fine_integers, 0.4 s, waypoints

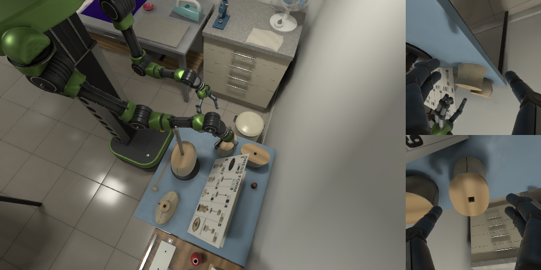R 750 -27 910, 1 27 -96, -99 15 3, 103, tips 0 -61 146, 12 60 147, -12 60 147. L 583 139 855, 48 -49 -73, 57 80 -17, 105, tips 0 61 146, 12 -60 147, -12 -61 146. Base. Camera 804 -492 1921, -16 39 -91, 92 39 1
74960,-2738,91046,-19141,22342,2904,10319,0,-6075,14558,1152,5958,14651,-1151,5950,14680,58345,13874,85502,6672,23511,-4872,10470,0,6143,14578,1151,-6018,14656,-1152,-6055,14645,0,0,0

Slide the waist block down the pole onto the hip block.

75808,-2054,86392,-19515,21925,2550,10330,0,-6098,14554,1151,5929,14642,-1152,5926,14670,58306,13866,85528,6676,23508,-4880,10541,0,6229,14539,1151,-6111,14622,-1152,-6147,14693,2,-9,-5
